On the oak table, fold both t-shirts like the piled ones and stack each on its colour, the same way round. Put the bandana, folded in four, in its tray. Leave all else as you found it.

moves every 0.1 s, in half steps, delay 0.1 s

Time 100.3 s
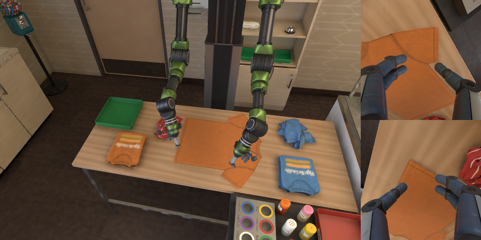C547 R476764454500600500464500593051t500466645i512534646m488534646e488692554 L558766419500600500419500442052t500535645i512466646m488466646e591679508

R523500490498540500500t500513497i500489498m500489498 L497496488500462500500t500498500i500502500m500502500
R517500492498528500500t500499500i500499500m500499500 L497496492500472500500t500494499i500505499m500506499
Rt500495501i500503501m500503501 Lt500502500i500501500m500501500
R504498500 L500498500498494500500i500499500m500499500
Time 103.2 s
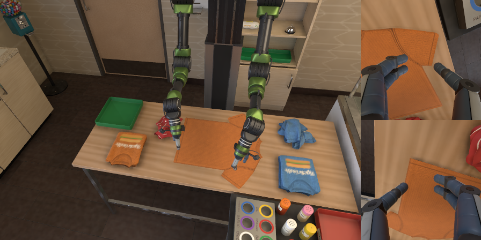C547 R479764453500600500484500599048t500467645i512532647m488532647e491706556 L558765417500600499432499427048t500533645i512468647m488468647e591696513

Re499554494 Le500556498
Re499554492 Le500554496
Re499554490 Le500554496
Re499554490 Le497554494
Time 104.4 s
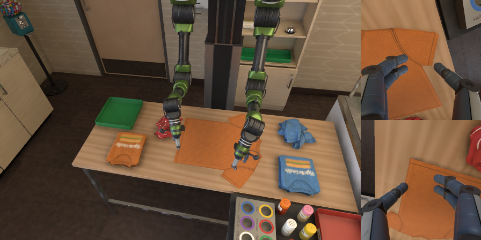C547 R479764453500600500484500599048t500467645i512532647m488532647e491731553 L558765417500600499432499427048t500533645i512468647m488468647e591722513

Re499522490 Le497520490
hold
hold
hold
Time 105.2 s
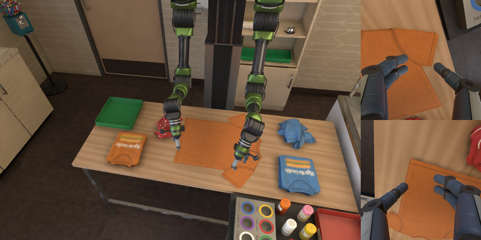C547 R480767453500600500484500599048t500467645i512532647m488532647e491735552 L558768416500600500432499427048t500533645i512468647m488468647e591727512

R508578495 L503574486
R506576495 L501570488500500500500
R504570496 L501566490
R504562498 L501558492500500500500
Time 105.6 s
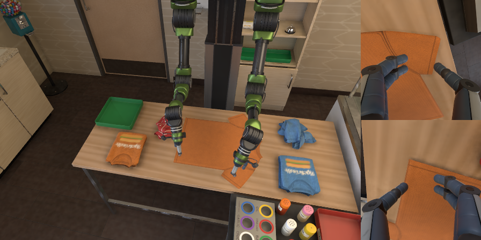C547 R480779451500600500484500599048t500467645i512532647m488532647e491736553 L558780414500600500432500427048t500533645i512468647m488468647e591726511

R502556498 L501552492
R502548500 L501546494
R502542500 L502542498
R502536502 L502536498
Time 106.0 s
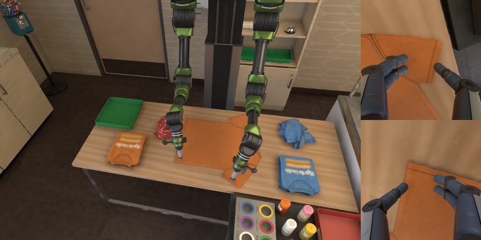C547 R481787451500600500484500599048t500467645i512532647m488532647e491736554 L558787413500600500432500427048t500533645i512468647m488468647e591725510

R500530502 L502530500
R500520502
hold
L500502502
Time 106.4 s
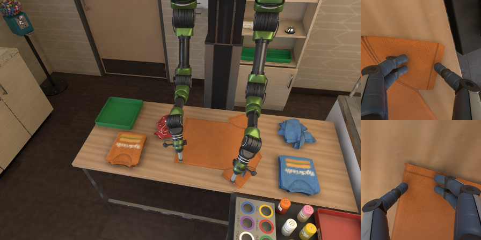C547 R481792451500600500484500599048t500467645i512532647m488532647e492736554 L558792412500600500432500427048t500533645i512468647m488468647e591724509

hold
L500500502
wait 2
R500500502 L500500502
R500504502 L500502502
L500504502
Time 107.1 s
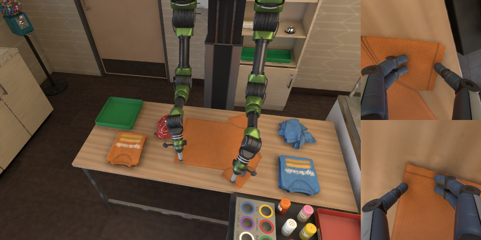C547 R481792451500600500484500599048t500467645i512532647m488532647e492736554 L558792412500600500432500427048t500533645i512468647m488468647e591724509

hold
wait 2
R500500502 L500500502
R500502502 L500502502
hold
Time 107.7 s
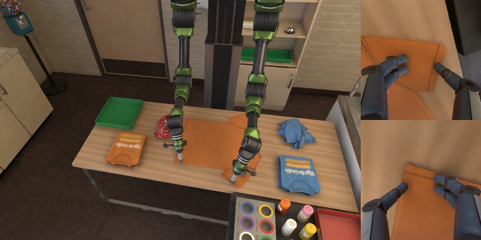C547 R481793451500600500484500599048t500467645i512532647m488532647e492736554 L558793412500600500432500427048t500533645i512468647m488468647e591724508

R500502502
hold
hold
R500504502 L500504502i500501500
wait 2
Lt500500501
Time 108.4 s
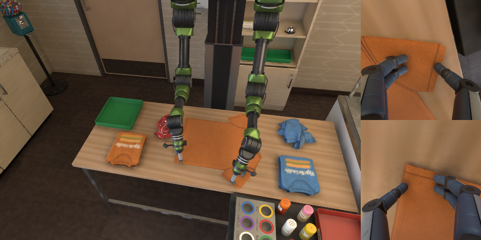C547 R481793451500600500484500599048t500467645i512532646m488532646e491736554 L558793412500600500432500427048t500533645i512468647m488468647e591723508

L500504502
hold
R500504502 Lm500500499
hold
L502506504t500499500
R500504504t500508498i500494499m500494499 Lt500493498i500505499m500505500
R501504506500502500500t500518495i500487497m500487497 L505504506502500498500t500485496i500511498m500511499
R499504508t500527490i500478494m500478494 L505504508t500475492i500519495m500519496
R499502508502500502500t500528488i500476493m500476493 L507502509504500498500t500471488i500524493m500524493
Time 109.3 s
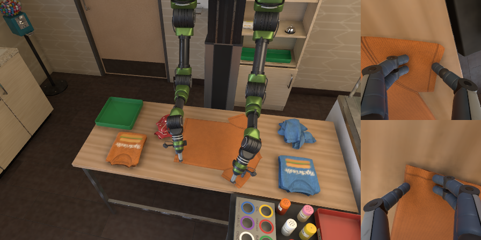C547 R481793451500600501485499599028t500479642i512524644m488524645e492736554 L558793412500600500432500427031t500522643i512474645m488474645e591724508

R499500508t500518493i500483495 Lt500480491i500519494m500519494
R499498508t500505501i500492500m500492500 L507498507t500493499i500510499m500510499
R501498510500500500500t500499504i500497502m500497502 L507498507t500501503i500503501m500502501
R499498510t500497503i500499501m500499501 L507498509t500503504i500500502m500499502
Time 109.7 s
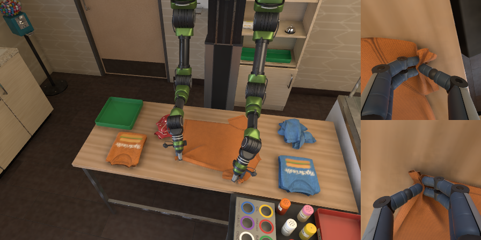C547 R481794452499600501484498599000t500494638i512510643m488510643e492737555 L559794413501600502432502427000t500506638i512489643m488490643e591724509

R499500510t500495503i500502501m500502501 L505498508t500505504i500498502m500497502
R499500510t500492504i500505502m500505502 L505498508t500508504i500496502m500495502
R499500510t500491505i500507503m500507503 L505500508t500510504i500494502m500494502
R499500510t500495504i500504503m500504503 L507500507t500506503i500496502m500496502
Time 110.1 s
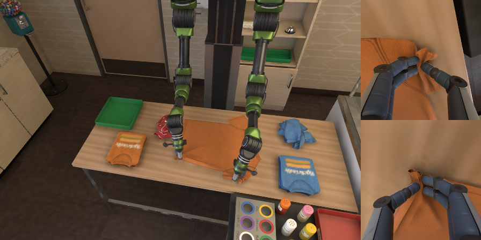C547 R480794453499600501485499599008t500487643i512512644m488512645e492737556 L560793414501600502432502427008t500512643i512487645m488487645e592725510

R499502510t500501500i500498500m500498500 L507502509t500499501i500501501m500501501
R499504510t500511496i500490497m500490497 Lt500491497i500508498m500508498
R499504510t500521490i500483493m500483493 L505504508t500481491i500516494m500516494
R499502508t500523487i500481491m500481491 L505502508t500474485i500521490m500521490
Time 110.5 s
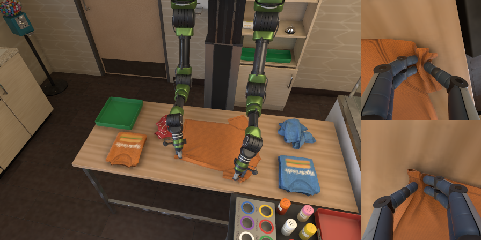C547 R480794455499600501485499599001t500491642i512509644m488509644e492738557 L561793415501600502432502427003t500509643i512489645m488489645e592726511

R499500508t500521488i500482492m500482492 L505500508i500519491m500518491
R499500510i500483492m500483492 L507498507m500516492
Rt500519489 L505498508t500480489i500517492
Rt500518490i500485493m500485493 Lt500481489m500515493
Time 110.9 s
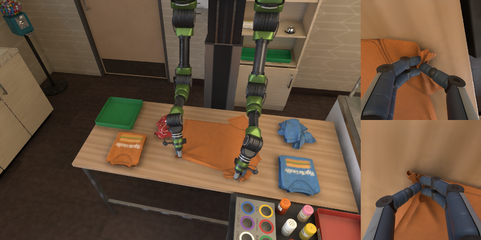C547 R480793455499600501485499599000t500493641i512507644m488507644e492738558 L562794416501600502432502427000t500506641i512492644m488493643e592726512

Rt500517491i500486493
Rt500519489i500484492m500484492 L500500502t500480488m500516492
Rt500521488i500483491m500482491 Lt500479488i500518491m500517492
Ri500482491
Rt500522487
Lt500479487i500519491
hold
hold
Lm500518491
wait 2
R500500500t500520489i500484492m500484492
R502500496t500508496i500494497m500494497
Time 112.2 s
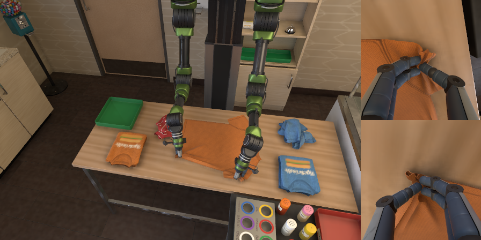C547 R480793456499600501485499599000t500493641i512506644m488506644e492738558 L562794416501600502432502427000t500506641i512492644m488493644e592727512

R503500494t500495502i500506501m500506501
R503500492t500489504i500510502m500510502
R503500492t500484504i500514502m500515502
R503500492t500486503i500512502m500512502
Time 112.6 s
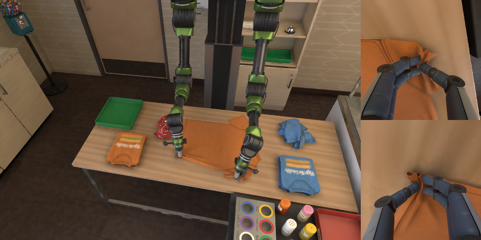C547 R480793455499600501485499599008t500487644i512512645m488512645e492738557 L562794416501600502432502427000t500506641i512492644m488493644e592727512

R503502492t500484502i500515501m500515501
R503502492t500487502i500512501m500512501
R503502492t500486501i500512500m500512500
R503502492t500488500i500510500m500510500
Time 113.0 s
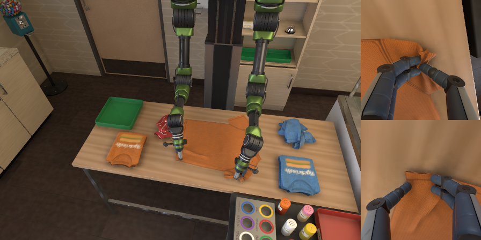C547 R481793453499600501485499599038t500472646i512527647m488527646e492737556 L562794416501600502432502427000t500506641i512492644m488493644e592727512

R503502492
R501502492t500503500i500498500m500499500
R501500492t500516497i500488498m500488498
R501500492t500527493i500479496m500479496
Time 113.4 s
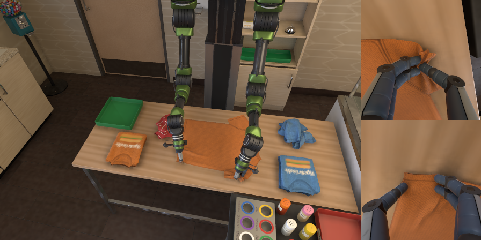C547 R481793452499600501485499599047t500468645i512532646m488532646e492736554 L562794416501600502432502427000t500506641i512492644m488493644e592727512

R501500494t500529488i500477493m500476493
R499496492t500517493i500485496m500485496
R499492494500498500500t500503501i500494500m500494500
R499486492500494500500t500495505i500501503m500501503
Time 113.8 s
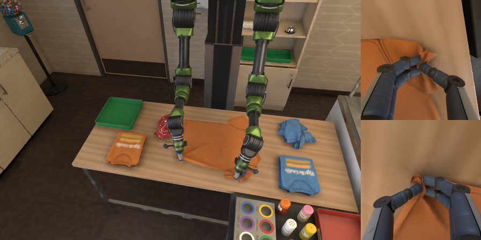C547 R481793450499600501485498599000t500494637i512511642m488512642e492736553 L562794416501600502432502427000t500506641i512492644m488493644e593727512

R499480494500490500500t500494505i500502503m500502503
R497474492500484500500
R497474492500482500500t500497502i500502501m500502501
R497478492500478498500t500498502
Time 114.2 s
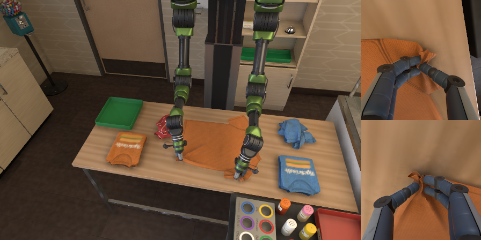C547 R481790449499600502477498597009t500488643i512514645m488514645e491735551 L562794416501600502432502427000t500506641i512492644m488493644e593727512

R497486494500478498500t500498502i500502501
R499492494500476498500t500487502i500510501m500510501
R499494494500476500500t500483501i500515501m500515501
R499496494500476500500
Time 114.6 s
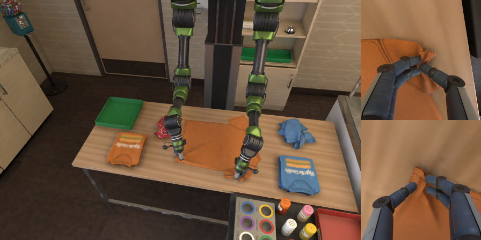C547 R480788448500600502465498594028t500477645i512522646m488522646e490734549 L562794416501600502432502427000t500506641i512492644m488493644e593727512

R499496494500474500500
R499498494500472500500
R499498494498470500500
R499498494498468500500
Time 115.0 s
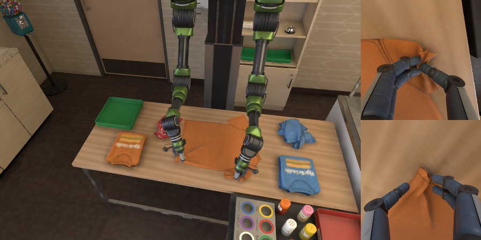C547 R480788447499600502454498589042t500470645i512529646m488529646e489733547 L562794416501600502432502427000t500506641i512492644m488493644e593727512

R499496494498468498500
R499496494500466498500
R499498494500464498500
R499498494500462500500
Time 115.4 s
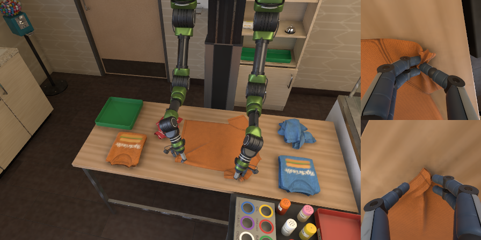C547 R480788445500600501439499579042t500470645i512529646m488529646e488731544 L562794416501600502432502427000t500506641i512492644m488493644e593727512

R500498496500462500500
R502498496500460500500
R501498494500458498500
R501498494500458498500
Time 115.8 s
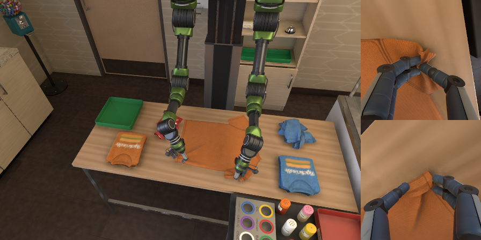C547 R480788444499600501421499562042t500470645i512529646m488529646e486728539 L562794416501600502432502427000t500506641i512492644m488493644e593727512

R501498494498456498500
R500498496498454500500
R502496496498452500500
R502498496500454500500
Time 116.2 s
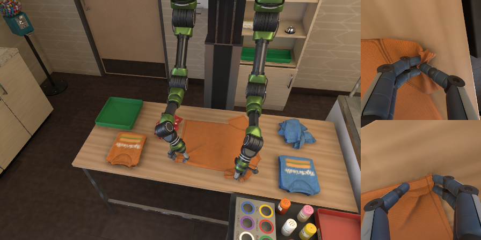C547 R480788443500600500409500541042t500470645i512529646m488529646e484724535 L562794416501600502432502427000t500506641i512492644m488493644e593727512

R502498496500466500500
R502498500500480498500
hold
hold
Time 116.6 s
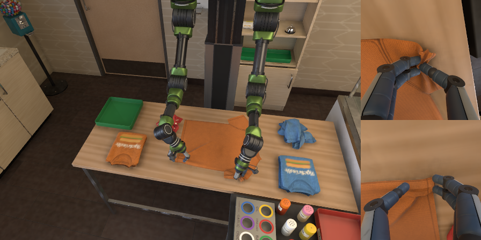C547 R480788442500600500404500527042t500470645i512529646m488529646e483722531 L562794416501600502432502427000t500506641i512492644m488493644e593727512

R500498502
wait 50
R502504504t500501500i500499500m500499500
R507510507t500506499i500496499m500496499
R509514509t500503500i500498500m500498500
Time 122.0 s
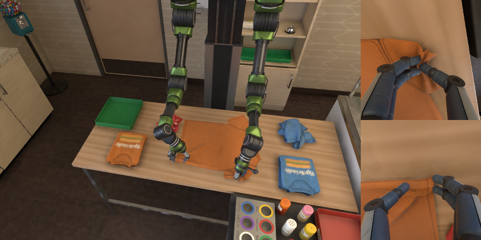C547 R480788442500600500404500526042t500470645i512529646m488529646e483722531 L562794416501600502432502427000t500506641i512492644m488493644e593727512

R509516509t500509498i500493499m500493499
R507514507t500498501i500500501m500500501
R505514506t500497501
R502514504
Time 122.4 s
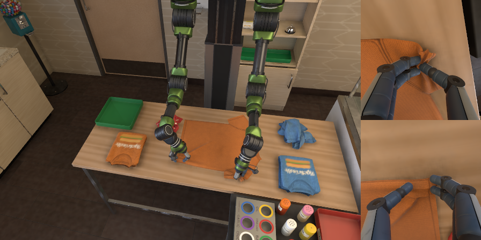C547 R482790443500600500404500526031t500476644i512524646m488524646e484722532 L562794416501600502432502427000t500506641i512492644m488493644e593727512

R500512502500500502500
R500510502m500501500
R500510502
hold
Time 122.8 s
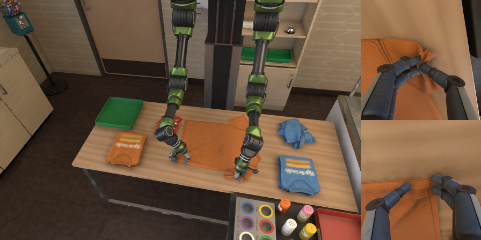C547 R482793443500600500404500526038t500472646i512527647m488527647e484722532 L562794416501600502432502427000t500506641i512492644m488493644e593727512

hold
hold
Rt500499500m500501500
Ri500501499
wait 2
Rt500500501
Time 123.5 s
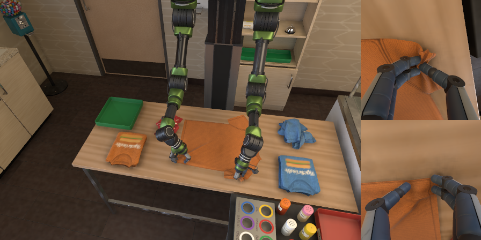C547 R482793443500600500404500526038t500472645i512527646m488527646e484722532 L562794416501600502432502427000t500506641i512492644m488493644e593727512

R502504502t500504499i500497500m500498500
R504504502500500502500t500514496i500489498m500490498
R506504501t500525490i500481495m500480495
R508502501t500529486i500476491m500476491
R508500501500500502500t500522490i500481493m500480493
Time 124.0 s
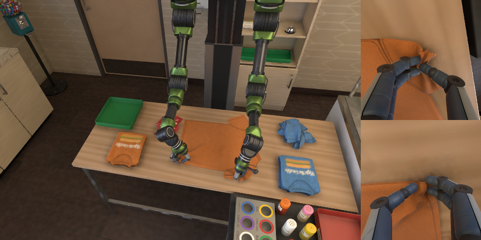C547 R483794443499600500403499526000t500495637i512510641m488510642e484722531 L562794416501600502432502427000t500506641i512492644m488493644e593727512

R508498499t500510497i500489497m500489497
R508498499t500506500i500493499m500492499
R508498499m500491498
R508498501i500492498
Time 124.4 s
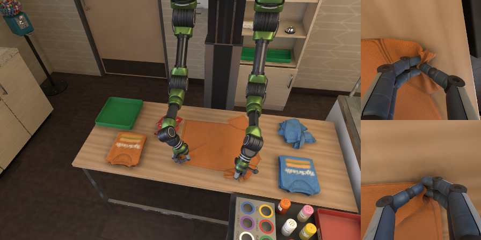C547 R483794443498600500404498526000t500497638i512509643m488509643e485722531 L562794416501600502432502427000t500506641i512492644m488493644e593727512

R508498501t500508497i500490497m500489496
R508500501
Rt500512494i500487494m500486494
R506500499t500516491i500483492m500482492
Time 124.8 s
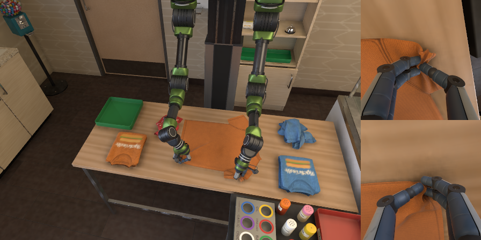C547 R485793443498600500403498526000t500496639i512508644m488509644e485722531 L562794416501600502432502427000t500506641i512492644m488493644e593727512

R506500499t500517491
R508500499t500517490i500483492m500481491
R508500501t500518490
Ri500482491
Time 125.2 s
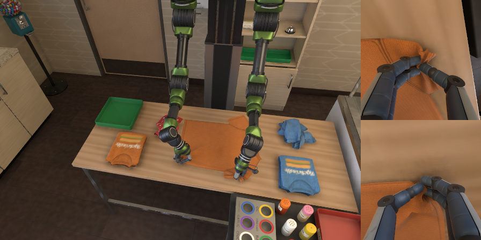C547 R486793442498600500403498526000t500497640i512508644m488508644e486722531 L562794416501600502432502427000t500506641i512492644m488493644e593727512

hold
Rt500518489i500481491m500480490
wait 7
R500492504498500498500 L502488504498500500500
R501484506494500499500 L503478508
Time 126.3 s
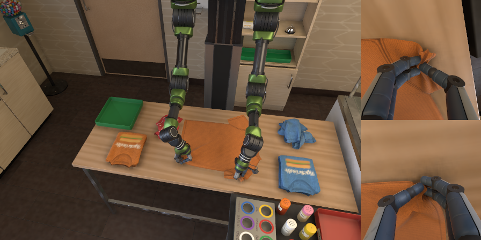C547 R486793442498600500403498526000t500497640i512508644m488508645e486722531 L562794416501600502432502427000t500506641i512492644m488493644e593727512

R501476508492500499500 L503468512496500502500
R501472510490500501500 L503462514494500503500
R503470512488500501500 L504460518492500503500
R503472514488500501500 L504462520492500503500
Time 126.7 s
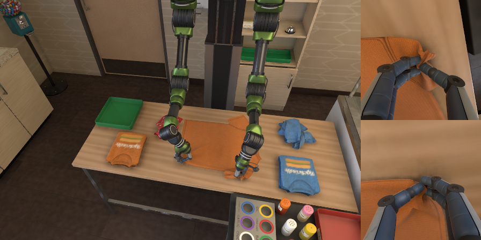C547 R486791443498600497403499526000t500497640i512508644m488508645e486725534 L562790417500600500432500427000t500506641i512492644m488493644e593729515

R503472516486500501500 L506462524492500503500
R504472518486500503500 L506462528492498503500
R504474522484500503500 L507460534490498503500
R506474526482500504500 L510460539488496503500
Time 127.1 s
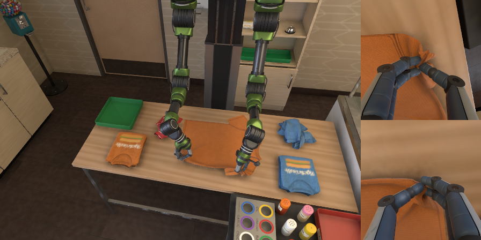C547 R487786445497599488403500526000t500497640i512508644m488508645e488730542 L563783421499600495432495427000t500506641i512492644m488493644e595733522

R506476528480500504500 L510462543486496503500
R507478530480500504500 L510466545486494503500
R507482530480500506500 L510470545486494503500
R507486530480500506500 L510476545488496503500
